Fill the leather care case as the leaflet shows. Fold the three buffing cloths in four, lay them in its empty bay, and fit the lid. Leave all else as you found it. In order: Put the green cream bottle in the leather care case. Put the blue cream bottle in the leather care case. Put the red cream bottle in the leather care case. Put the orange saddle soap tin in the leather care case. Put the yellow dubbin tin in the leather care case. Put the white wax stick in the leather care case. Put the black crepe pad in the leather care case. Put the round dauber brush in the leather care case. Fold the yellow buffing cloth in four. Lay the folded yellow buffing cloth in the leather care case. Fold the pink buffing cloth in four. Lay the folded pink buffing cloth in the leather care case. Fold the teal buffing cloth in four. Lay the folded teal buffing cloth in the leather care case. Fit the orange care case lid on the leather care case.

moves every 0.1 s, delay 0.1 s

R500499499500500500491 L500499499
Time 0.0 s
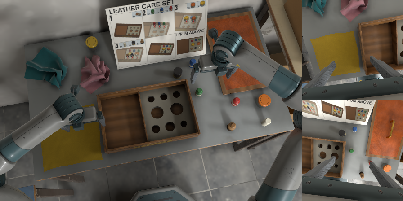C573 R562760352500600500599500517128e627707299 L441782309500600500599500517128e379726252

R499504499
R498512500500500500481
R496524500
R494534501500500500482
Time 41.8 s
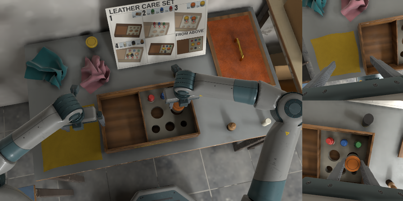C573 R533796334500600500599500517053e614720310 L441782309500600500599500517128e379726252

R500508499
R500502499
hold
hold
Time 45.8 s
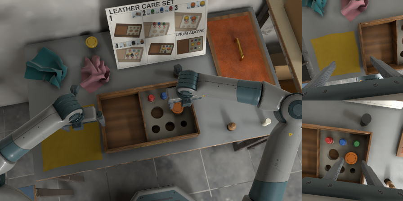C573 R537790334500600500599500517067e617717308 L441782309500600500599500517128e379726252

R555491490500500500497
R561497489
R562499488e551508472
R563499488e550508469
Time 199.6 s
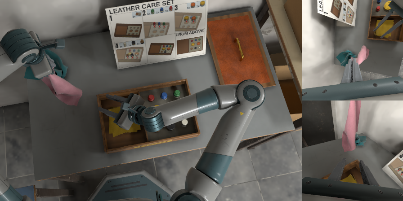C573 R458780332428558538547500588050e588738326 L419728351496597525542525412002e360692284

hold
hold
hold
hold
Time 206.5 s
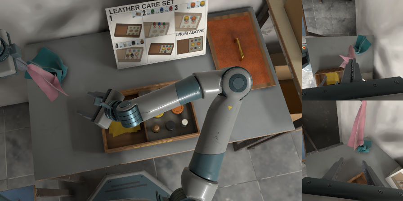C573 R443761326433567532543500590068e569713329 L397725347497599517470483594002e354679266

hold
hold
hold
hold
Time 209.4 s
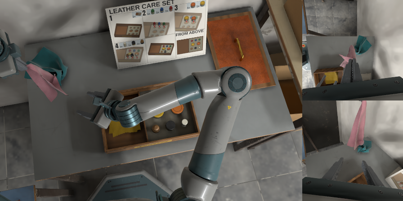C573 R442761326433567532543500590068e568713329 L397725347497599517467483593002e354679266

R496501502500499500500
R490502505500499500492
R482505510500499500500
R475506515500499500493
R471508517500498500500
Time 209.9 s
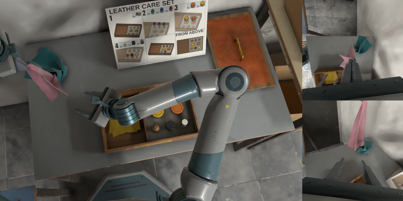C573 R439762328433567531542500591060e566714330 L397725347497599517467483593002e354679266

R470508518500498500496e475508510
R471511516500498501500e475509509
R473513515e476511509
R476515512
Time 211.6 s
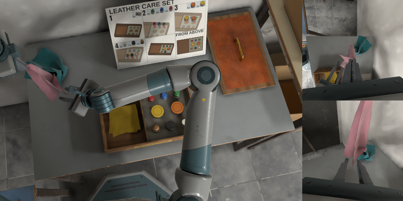C573 R420772339432567530540500592019e548722337 L397725347497599517467483593002e354679266

hold
R501499499
R501499499500500500482
hold
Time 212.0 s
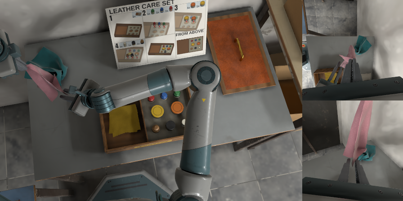C573 R419772339432567530540500592004e548722337 L397725347497599517467483593002e354679266

hold
hold
hold
hold
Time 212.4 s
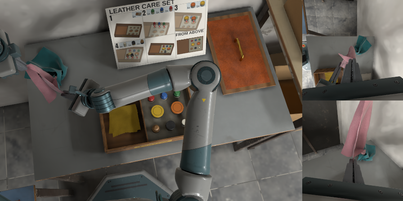C573 R419772339432567530540500592002e548722337 L397725347497599517467483593002e354679266

hold
hold
hold
hold
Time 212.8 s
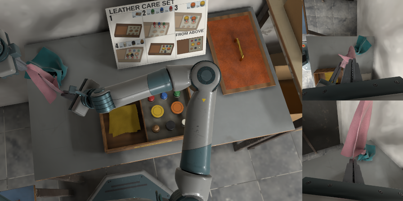C573 R419772339432567530540500592002e548722337 L397725347497599517467483593002e354679266

hold
hold
hold
hold
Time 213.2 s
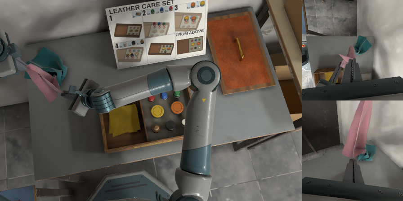C573 R419772339432567530540500592002e548722337 L397725347497599517467483593002e354679266

hold
R504495501500499498500 L498500499
R507491503499498496500 L495502498499500500500
R512484506498497493500 L490505497498501500500
R515480507496496491500 L487507496497501499500
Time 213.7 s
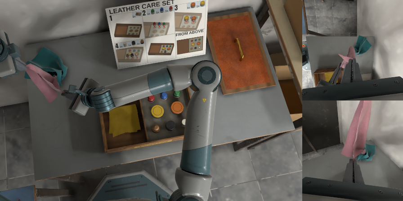C573 R421771340433569528538499592002e549719336 L396726347497599516467484593002e353680266

R517476508496496490500 L485508496496502499500
R518475508496496489500 L484508497496502500500
R518475509496496489500 L485509497496502500500e496507502
R517475509496495489500 L486510497496502500500
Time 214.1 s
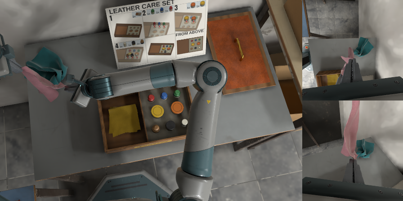C573 R426763343441577522534499594002e551711333 L391729346498599512469488594002e351683266

R515476509496495489500 L488510496496502500500
R513476509496495489500 L489511496496502500500
R510477510496496489500 L491512496496502500500
R509478510497496489500 L493513496496502500500
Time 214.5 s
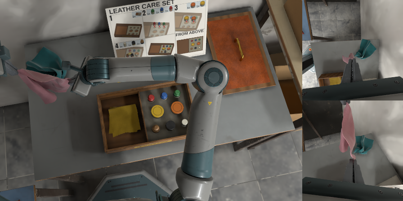C573 R431755346450585515529500596002e548707331 L386732345499600508472492596002e349685266

R507479511497496489500 L495514496496501500500
R507480511497496489500 L496514496496501500500
R506481510497497489500e473495500 L496513496497501499500
R505483508498497490500e470516509 L497511497497501499500
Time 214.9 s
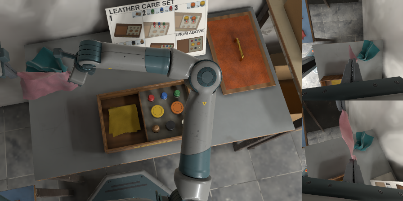C573 R433749350461592510524500597002e541703330 L384737344499600503473497596002e347688267

R503486506499497492500e469534516 L497509497
R503490506499498494500e471541517 L499507498498501500500
R504494505e479531512
hold
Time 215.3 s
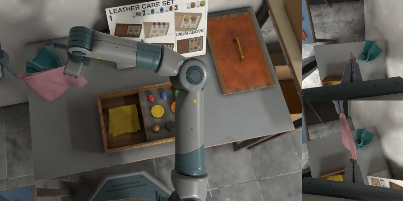C573 R433744353468595507521500598002e533711334 L383741343500600501474499597002e346689268

L501499498
hold
hold
hold
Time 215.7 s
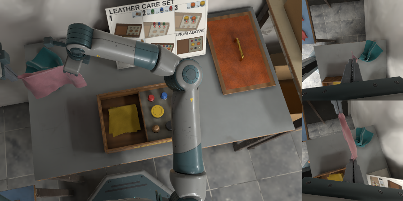C573 R434744353470595507521500598002e531714335 L383741343500600500475500597002e346689268

hold
hold
hold
hold
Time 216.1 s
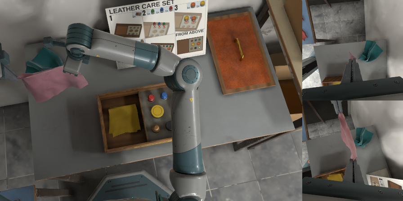C573 R434744353470595507521500598002e531714335 L383741343500600500475500597002e346689268

hold
hold
hold
hold
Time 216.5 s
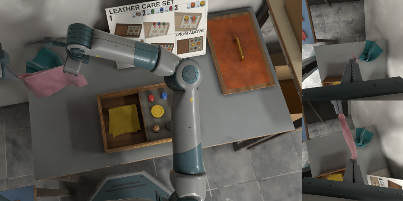C573 R434744353470595507521500598002e531714335 L383741343500600500475500597002e346689268

hold
hold
hold
hold
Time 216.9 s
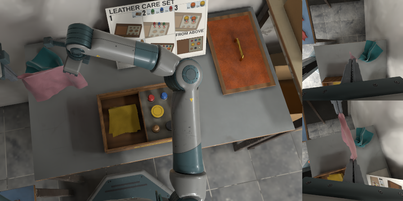C573 R434744353470595507521500598002e531714335 L383741343500600500475500597002e346689268

hold
hold
hold
hold
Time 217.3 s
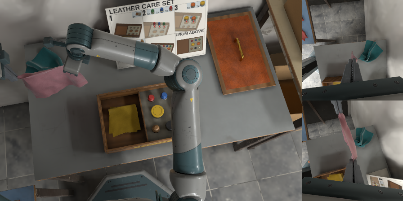C573 R434744353470595507521500598002e531714335 L383741343500600500475500597002e346689268

hold
hold
hold
hold
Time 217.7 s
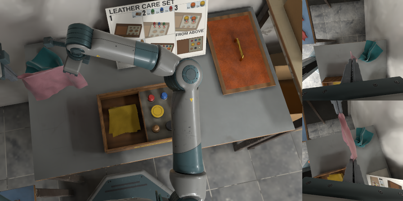C573 R434744353470595507521500598002e531714335 L383741343500600500475500597002e346689268

hold
hold
hold
hold
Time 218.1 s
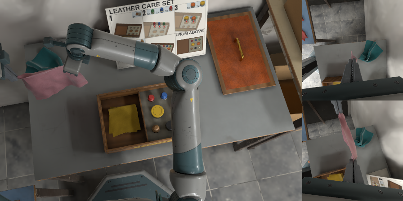C573 R434744353470595507521500598002e531714335 L383741343500600500475500597002e346689268

hold
hold
hold
hold
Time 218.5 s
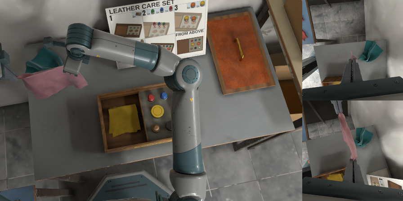C573 R434744353470595507521500598002e531714335 L383741343500600500475500597002e346689268

hold
hold
hold
hold
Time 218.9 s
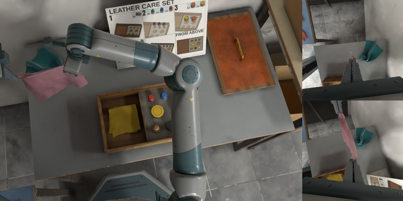C573 R434744353470595507521500598002e531714335 L383741343500600500475500597002e346689268

hold
hold
hold
hold
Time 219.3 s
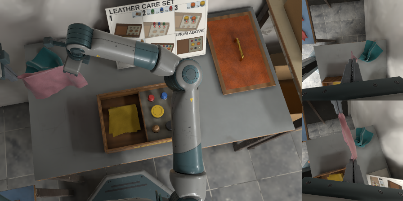C573 R434744353470595507521500598002e531714335 L383741343500600500475500597002e346689268

hold
hold
hold
hold
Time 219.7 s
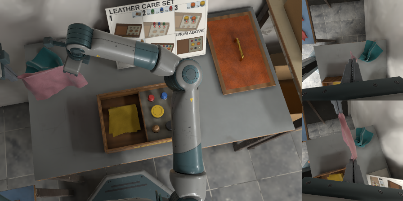C573 R434744353470595507521500598002e531714335 L383741343500600500475500597002e346689268

hold
R501505500 L501504500
R501511501 L500509502
R501520503 L500517504
R500526504 L500522506
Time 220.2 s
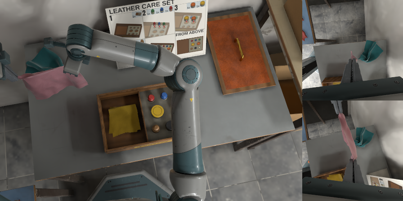C573 R434745354470595507521500598002e531715335 L383742344500600500475500597002e346690268

R500530503 L500526505e498510508
R501531501 L500527503e497510506
R502529497 L501525499e495509503
R502526491 L502523493
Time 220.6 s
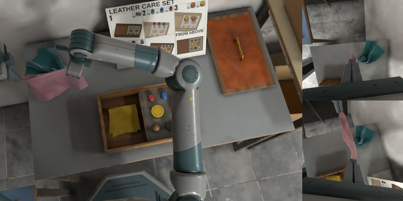C573 R434756355470595507521500598002e533723338 L382752346500600500475500597002e344694270

R503523484 L503520486
R504521479 L504519479
R505518474 L505517474
R506517472 L505516471
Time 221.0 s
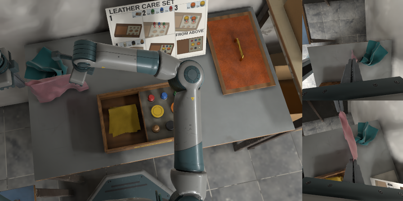C573 R434764350470595507521499598002e536727339 L383759341500600500475499597002e340696267

R506516470 L505516470
R506516470 L505516469
R506516470 L505516470e489505487
R506516470 L506516470
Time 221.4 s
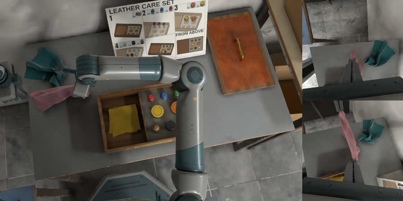C573 R436770340470595507521499598002e538730339 L385765332500600501475499597002e335698261

R506516469 L506515470
R506516469 L506516470
R506516469 L505516469
R505516470 L505517469
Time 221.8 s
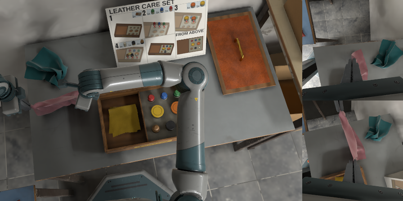C573 R438776330470595507521499598002e539732340 L387771322500600501475499597002e331700256

R505516470 L505517470
R506517470 L505517470
R506517471 L505517470e492506490
R506517471 L505516471
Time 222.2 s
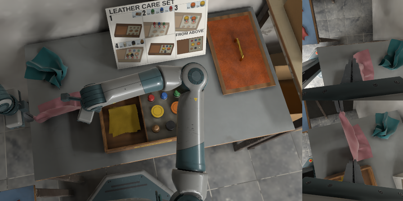C573 R439782321470595507521499598002e539735340 L388777312500600501475499597002e327703252

R505515473 L505515473
R505514475 L505514475
R504511480 L504512479
R504508485 L503508484
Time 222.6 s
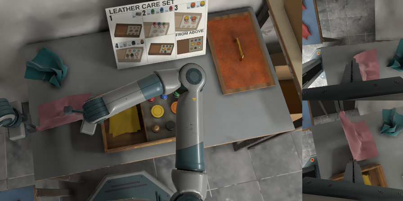C573 R441787313470595507521499598002e538737340 L389782304500600501475499597002e326705249

R503505490 L502504491
R502502495
L501500498
hold
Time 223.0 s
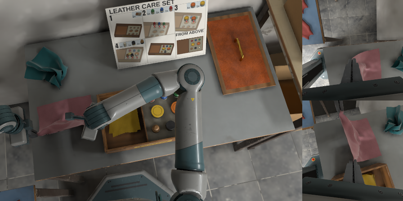C573 R441789309470595507521500598002e537738340 L390785300500600500475500597002e324706248

hold
hold
R500499504498501500500 L500500503498500500500
R500500509497503499500e504500500 L500502507497500500500
R499501517494505498500 L499505513494500499500
